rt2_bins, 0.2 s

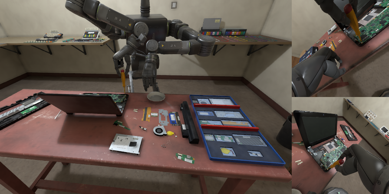R 456 -188 143, 11 -5 -99, 13 -99 6, 8, tips 16 30 125, 15 60 126, 7 45 63, -10 43 56, -22 41 51. L 450 -63 43, 0 0 -100, -94 33 0, 9, tips 15 -30 125, 15 -64 126, 6 -43 75, -10 -40 66, -21 -39 60. Base. Camera 1098 -164 399, -83 12 -54, 16 99 -2

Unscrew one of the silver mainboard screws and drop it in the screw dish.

0 128 128 128 128 128 128 255 128 128 128 128 128 128 128 128 128 128 128 128 128 128 128 128 128 128 128 128 128 230 128 128 128 128 128 128 128 128 128 128 128 128 128 128 128 128 128 128
